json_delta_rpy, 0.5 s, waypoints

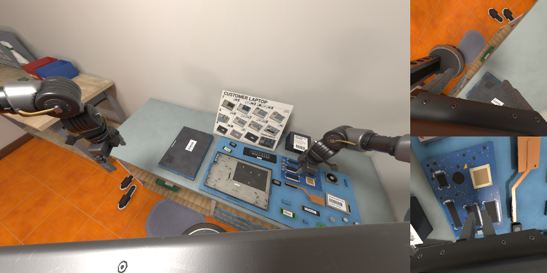R 422 -533 885, 0 0 -100, -91 42 0, 16. L 440 339 1090, 0 0 -100, 100 0 0, 110. Base. Camera 126 -13 1582, 62 -3 -78, -5 -100 -1

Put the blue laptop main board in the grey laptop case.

{"right": {"position": {"x": -0.5, "y": 0.2, "z": -23.5}, "rotation": {"roll": 0.0, "pitch": 0.1, "yaw": 0.0}, "grip": 0.09}, "left": {"position": {"x": -0.1, "y": 0.1, "z": 0.0}, "rotation": {"roll": 0.1, "pitch": -0.1, "yaw": -0.2}}}
